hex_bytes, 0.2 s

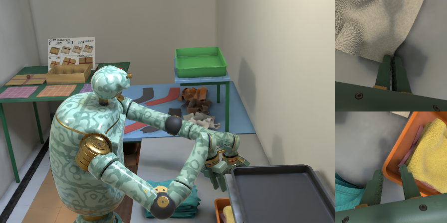R 163 906 1314, 26 97 1, 67 -18 -72, 30. L 241 1008 1494, 8 100 4, -88 9 -46, 5. Base. Camera 1027, -2 40 92, 100 5 0

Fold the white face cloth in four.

800800800800800800BAD76F7F477582083F81FF09800800800
